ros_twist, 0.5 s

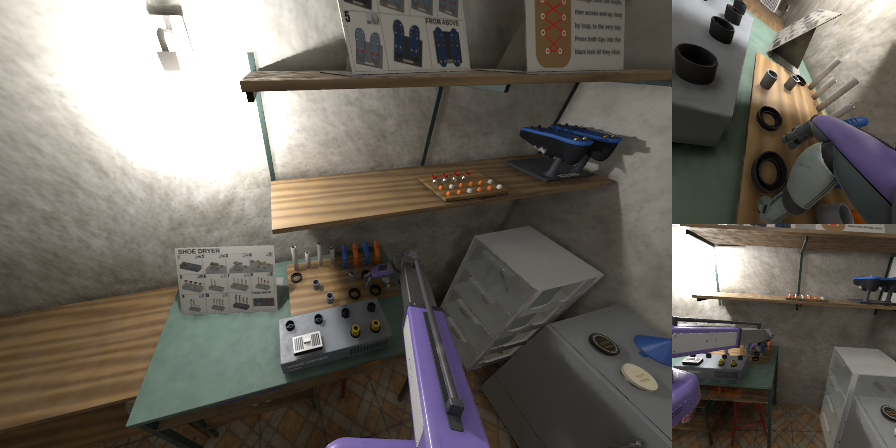R 721 4 51, 0 0 -100, 25 97 0, 78, tips 15 1 122, 24 94 122, 6 94 123, -9 31 78, -18 32 70. Base. Camera 44 173 922, 80 2 -60, 3 -100 0

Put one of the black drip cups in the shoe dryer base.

twist: {linear: {x: 0.000, y: -0.002, z: -0.028}, angular: {x: 0.00, y: -0.02, z: 0.00}}
gripper: {position: 0.064}
thumb: {thumb_x: 0.000, thumb_y: 0.017, thumb_z: 0.000}
index: {index_x: 0.000, index_y: -0.017, index_z: 0.002}
middle: {middle_x: 0.000, middle_y: -0.014, middle_z: 0.000}
ring: {ring_x: 0.000, ring_y: 0.000, ring_z: 0.000}
little: {little_x: 0.000, little_y: 0.000, little_z: 0.000}
cmd_vel: {linear: {x: 0.000, y: 0.000}, angular: {z: 0.000}}
